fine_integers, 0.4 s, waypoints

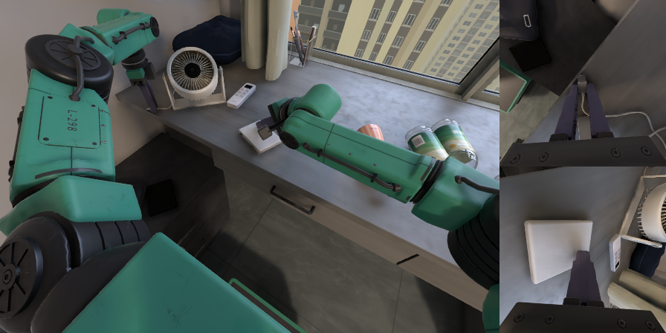R 515 264 29, 28 67 -69, 26 63 73, 0. L 419 614 13, 1 1 -100, 73 69 2, 14. Camera 112 41 416, 52 34 -78, 54 -84 0
51484,26431,2944,5357,26940,11632,0,41885,61412,1323,12367,28771,210,1381

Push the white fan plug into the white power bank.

51468,26341,1370,5438,27183,11266,0,41834,61152,2420,12994,28498,161,0
